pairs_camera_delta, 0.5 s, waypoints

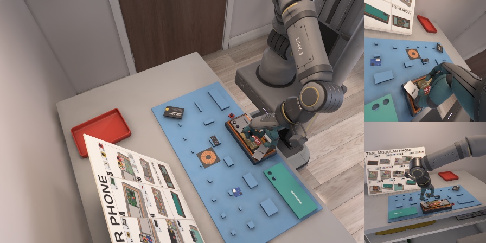R 209 61 697, 10 73 68, -81 -33 48, 15, tips 14 20 90, 14 59 91, 6 36 62. Base. Camera 1490, -4 -58 -81

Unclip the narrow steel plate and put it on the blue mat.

position x=+0 y=+31 z=+10 rotation rx=+0.8 ry=+1.3 rz=+6.9 grip=-1 thumb thumb_x=+0 thumb_y=+0 thumb_z=+0 index index_x=+0 index_y=+0 index_z=+0 middle middle_x=+0 middle_y=+0 middle_z=+0 | base forward=+0 left=+0 turn_left=+0.0
